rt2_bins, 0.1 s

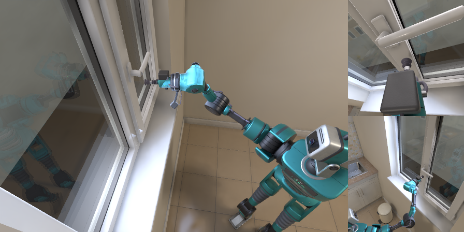R 459 -558 1458, 76 -64 -4, -64 -75 -14, 40. Camera 706 -7 1964, -36 -54 -77, -81 58 -3

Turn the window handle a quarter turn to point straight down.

0 115 125 140 127 122 126 0
